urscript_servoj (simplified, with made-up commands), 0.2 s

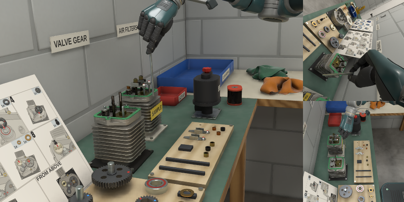R joints 75 58 -63 106 100 -61 -55, 551 -128 1116, 42 5 -90, -1 100 5, 0, tips 15 38 124, 16 54 126, 7 43 66, -10 41 59, -21 40 54. Torso joints 754. Base. Camera 176 746 1240, 38 -88 -28, -92 -39 -5
servoj([1.3065, 1.0179, -1.1068, 1.8545, 1.7428, -1.0642, -0.9539])
rq_move(255)
set_thumb([0.015, 0.038, 0.124])
set_index([0.016, 0.054, 0.126])
set_middle([0.007, 0.043, 0.066])
set_ring([-0.010, 0.041, 0.059])
set_little([-0.021, 0.040, 0.054])
set_torso([0.754])
set_base([0.000, 0.000, 0.0000])

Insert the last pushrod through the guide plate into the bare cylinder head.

servoj([1.3319, 0.8917, -1.1249, 1.7993, 1.6727, -1.0593, -0.8910])
set_thumb([0.016, 0.047, 0.122])
set_index([0.017, 0.046, 0.123])
